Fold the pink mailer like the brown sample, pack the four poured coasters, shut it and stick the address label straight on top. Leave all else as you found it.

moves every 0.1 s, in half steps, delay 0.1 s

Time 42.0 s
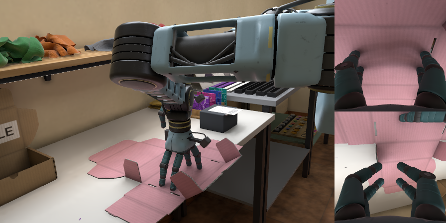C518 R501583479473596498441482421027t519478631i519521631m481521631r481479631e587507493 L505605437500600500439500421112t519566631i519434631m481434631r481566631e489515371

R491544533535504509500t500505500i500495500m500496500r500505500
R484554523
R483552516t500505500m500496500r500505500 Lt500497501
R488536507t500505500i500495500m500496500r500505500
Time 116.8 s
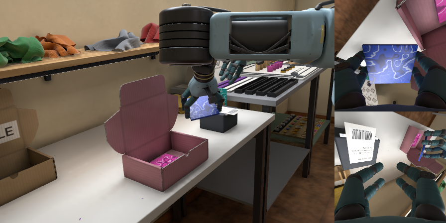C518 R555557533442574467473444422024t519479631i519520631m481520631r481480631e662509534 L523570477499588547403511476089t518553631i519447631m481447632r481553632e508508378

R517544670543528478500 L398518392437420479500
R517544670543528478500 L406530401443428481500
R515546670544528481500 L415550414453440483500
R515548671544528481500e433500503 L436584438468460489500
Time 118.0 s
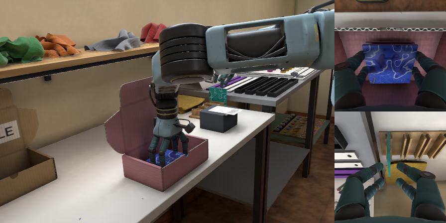C518 R562574598463589528438499421024t519479631i519520631m481520631r481480631e641511535 L497601452500600500437500423089t518553631i519447631m481447632r481553632e508516382

R501498498 Lt500501500i500499500m500499500r500501500
Lt500503500i500497500m500497500r500503500
Lt500505500i500495500m500495500r500505500
Lt500512500i500489500m500489500r500511500
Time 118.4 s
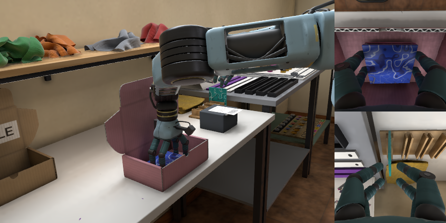C518 R561574598463588529438500422024t519479631i519520631m481520631r481480631e641511535 L497602452500600500437500423093t518555631i519445631m481445632r481555632e508517382

Lt500509500i500491500m500492500r500509500
Li500495500
hold
hold
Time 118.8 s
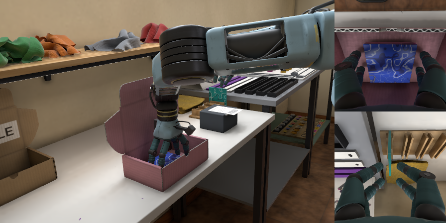C518 R561574598463588529438500422024t519479631i519520631m481520631r481480631e641511535 L497602452500600500437500423112t518565631i519435631m481436632r481565631e508517382

R496520501 L501476498
R493540504 L502448499
R488556507 L508412502504504501500
R488560507t500505500i500496500m500496500r500504500 L518386509510512503500
R490546506 L538376522525530509500e499448458
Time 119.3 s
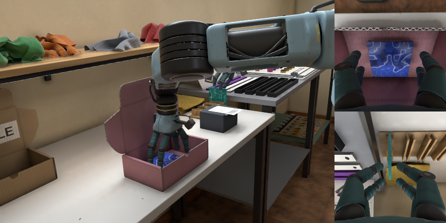C518 R560579599463588529438500422024t519479631i519520631m481520631r481480631e638514534 L497595452500600500436500423112t518565631i519435631m481436632r481565631e508514380

R495530503t500505500i500496500m500496500r500504500 L559378536538552514500
R498516499t500505500i500496500m500496500r500504500 L579392552549566517500
R501512498t500505500i500496500m500496500r500504500 L593408564555574519500
R501510498t500505500i500496500m500496500r500504500 L601424572559576520500
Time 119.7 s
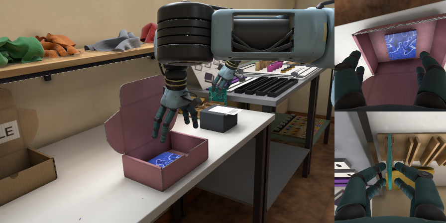C518 R559586600463588529438500422014t519485631i519516631m481516631r481484631e634518533 L504576458495598518421507440112t518565631i519435631m481436632r481565631e508507373

R499508498t500505500i500496500m500496500r500504500 L605434579560578522500e501500482
Rt500505500i500496500m500496500r500504500 L609438582560578522500
R501492496t500505500i500496500m500496500r500504500 L609442582559578520500
R509446490498498501500t500500499i500501500m500501500r500504500 L598450574553570518500
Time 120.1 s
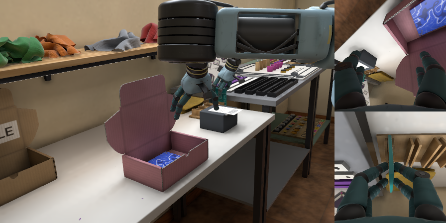C518 R559587600463588529438500422005t519491631i519512631m481512631r481489631e632519533 L520565471498587549402509480112t518565631i519435631m481436632r481565631e508506369

R516398477493496504500t500499499i500501500m500501500r500504500e548448515 L581458561544558514500
R527366451483490508500t500503499i500498499m500497499r500501500e579434515 L556472540530538510500e499506512
R535366420476486512500t500508497i500490496m500489496r500507496 L532484521517522505500e499504510
R527398383469480515500t500513495i500483492m500482492r500514492 Le499506504
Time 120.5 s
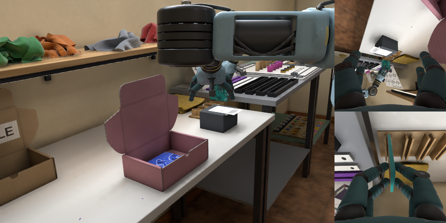C518 R560576598461589526439496421006t519491631i519512631m481513631r481492631e639512534 L534558482511573567401501515112t518565631i519435631m481436632r481565631e508508371

R512434354465478516500t500514493i500479490m500480490r500519489
R494464335465476516500t500513494m500481491r500518490
R484478324463478515500r500518491
R482484319463478515500
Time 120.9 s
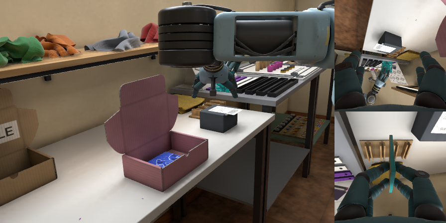C518 R562563578452588507449478417001t519493630i519511631m481510631r481492630e655508535 L536557483514571569402500519112t518565631i519435631m481436632r481565631e508508372

R480486317462476517500
R480488317462476517500
R478488316462476517500e518508496
R473492321463476515500e500508500
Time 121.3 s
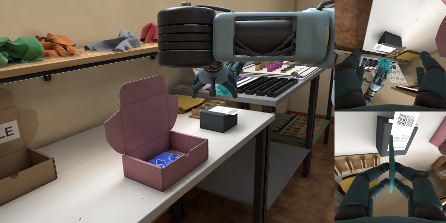C518 R559561549445582484462459417001t519493630i519511631m481510631r481492630e662509534 L536557483514571569402500519112t518565631i519435631m481436632r481565631e508508372

R462496324465478516500e482510504
R441502331464478517500e453516506
R424508339464478517500e428520508
R421510361467480514500
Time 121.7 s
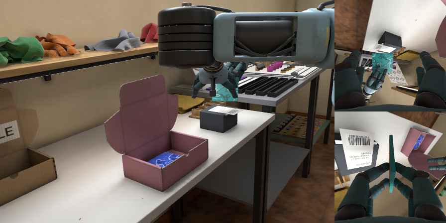C518 R553560522442573463475441423001t519493631i519511631m481510631r481492630e661511534 L536557483514571569402500519112t518565631i519435631m481436632r481565631e508509372

R431512387472482511500
R454508424
R476504457488494505500
hold
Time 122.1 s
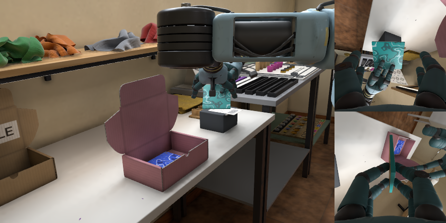C518 R541562503442562447487429431001t519493631i519511631m481510631r481492630e649514535 L535557483514571569402500519112t518565631i519435631m481436632r481565631e508508372

hold
R501498496499500502500
hold
hold
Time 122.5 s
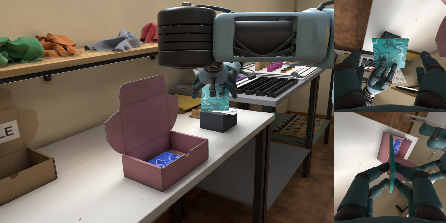C518 R540562501441560445489427432001t519493631i519511631m481510631r481492630e648515535 L536557483514571569402500519112t518565631i519435631m481436632r481565631e508508372

B500501500
B500508500
B500522500
B501537500
B501548500
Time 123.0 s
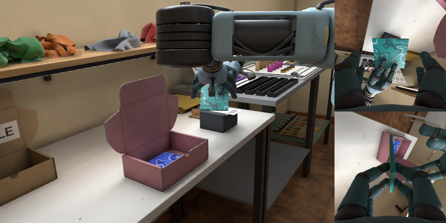C518 R539562499441559445489427433001t519493631i519511631m481510631r481492630e645515532 L534557481513571569402500519112t518565631i519435631m481436632r481565631e505509368

B501554500
B501554500
L506498502 B501549500
B500540500
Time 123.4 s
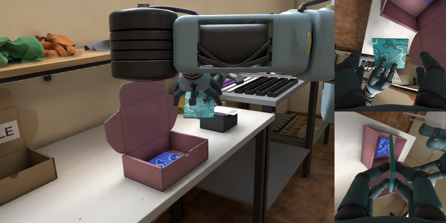C518 R523562479442560446488427432001t519493631i519511631m481510631r481492630e631515515 L518557462514571569402500519112t518565631i519435631m481436632r481565631e491509351

B500527500
B500512500
hold
hold
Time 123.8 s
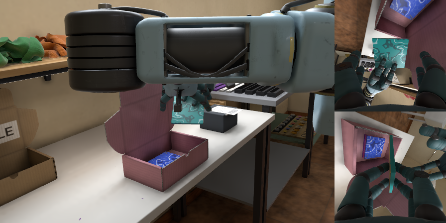C518 R515562469442560446488428432001t519493631i519511631m481510631r481492630e623515505 L510557452514571569402500519112t518565631i519435631m481436632r481565631e483508342

Rm500482491r500517492
hold
hold
hold
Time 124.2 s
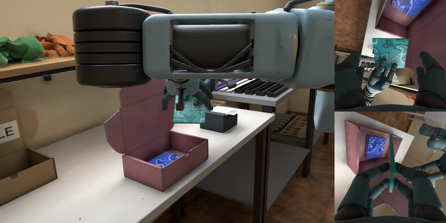C518 R516562471441560445489427433001t519493631i519511631m481510631r481492630e624515505 L511557454514571569402500519112t518565631i519435631m481436632r481565631e483508342

hold
hold
hold
hold
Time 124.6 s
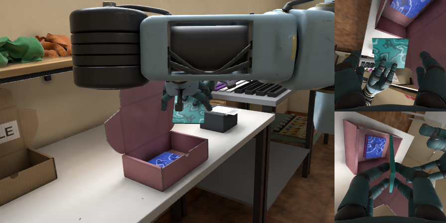C518 R516562471441560445489427432001t519493631i519511631m481510631r481492631e623515505 L511557453514571569402500519112t518565631i519435631m481436632r481565631e483509342

hold
L506520518
L510540540
L512552549
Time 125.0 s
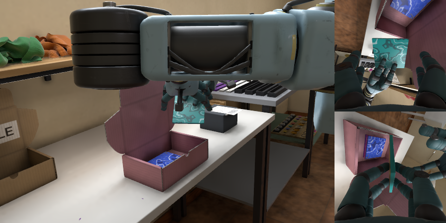C518 R516562470441560445489427432001t519493631i519511631m481510631r481492631e623515505 L511557454514571569402500519112t518565631i519435631m481436632r481565631e483509342

L511548546
L509538536
L507528527
L506518516
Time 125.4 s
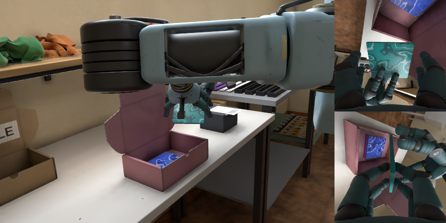C518 R516562471441560445489427432001t519493631i519511631m481510631r481492631e623515505 L513565461514571569402500520112t518565631i519435631m481436632r481565631e484512351

hold
L502502501
Lt500495500i500505500m500504500r500496500
hold
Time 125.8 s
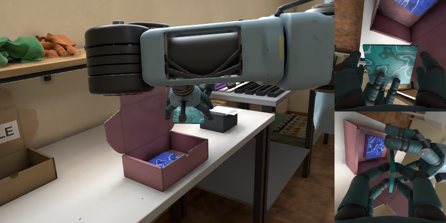C518 R516562471441560445489427432001t519493631i519511631m481510631r481492631e624515505 L513567464514571569402500519112t518565631i519435631m481436632r481565631e484514353

Lt500495500
Lt500496500i500504500m500503500r500497500
Lt500496500i500504500m500503500r500496500
Lt500496500i500504500m500503500
Lt500496500i500504500m500503500r500497500
